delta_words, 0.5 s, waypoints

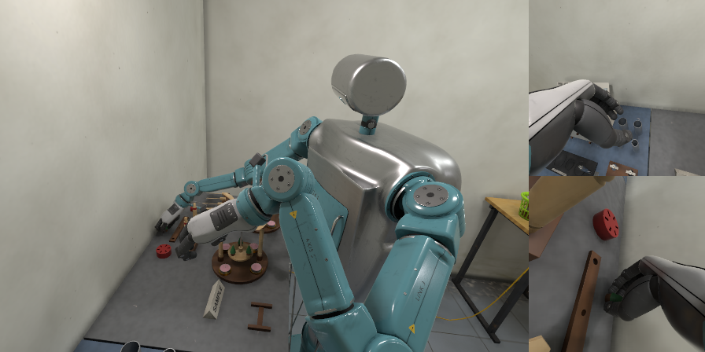R -375 764 973, -36 90 25, -57 0 -82, 15, tips 15 32 124, 22 61 125, 4 62 125. L -91 356 410, -25 88 40, 85 0 53, 31, tips 15 -23 125, 22 -69 125, 4 -70 125. Base. Camera 784, 3 44 90, 100 -7 0

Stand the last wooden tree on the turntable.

R right 41 up 71 away 13 tipnear 2 ccw 12 tipright 5 close 15t500503499i500499500m500498500 L right 0 tipaway 0 open 1t500501500i500499500 B500500500
